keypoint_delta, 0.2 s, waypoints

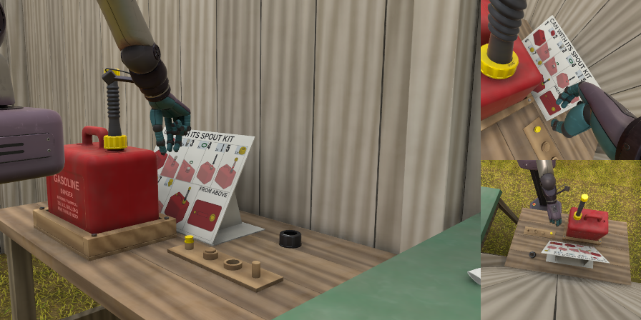R -172 138 1061, 6 100 -1, 32 0 95, 32, tips 15 23 124, 23 70 125, 6 71 126, -10 41 66, -21 39 60. Base. Camera 390, 0 16 99, 100 0 0

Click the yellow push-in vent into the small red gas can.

R538609488513499494502500506t500499500i500500500m500500500r500500500l500499500 B500500500
